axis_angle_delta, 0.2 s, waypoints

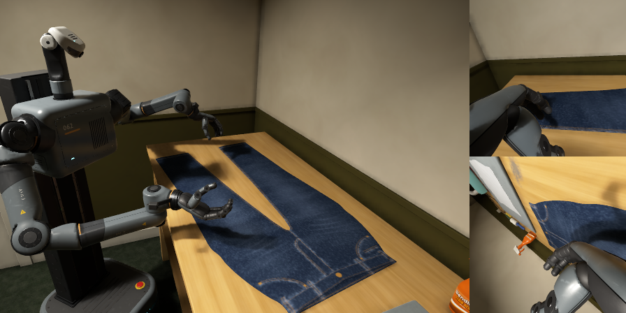R 665 -18 187, 74 24 63, 64 7 -77, 58, tips 17 9 124, 27 84 125, 6 84 125, -16 84 121. L 361 529 146, 49 -15 -86, -32 -95 -1, 58, tips 17 -10 124, 27 -84 125, 6 -84 125, -16 -85 121. Camera 999 -690 668, -36 83 -42, 91 41 2

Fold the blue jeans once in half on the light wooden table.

right position: 1.0 -0.1 -1.0; rotation: 0.83 0.46 -0.32 14.2; gripper: 5.9; thumb: 0.0 0.0 0.0; index: 0.0 0.0 0.0; middle: 0.0 0.0 0.0; ring: 0.0 0.0 0.0
left position: -0.7 0.0 -1.3; rotation: 0.44 0.65 -0.62 3.2; gripper: 5.8; thumb: 0.0 0.0 0.0; index: 0.0 0.0 0.0; middle: 0.0 0.0 0.0; ring: 0.1 0.1 0.0
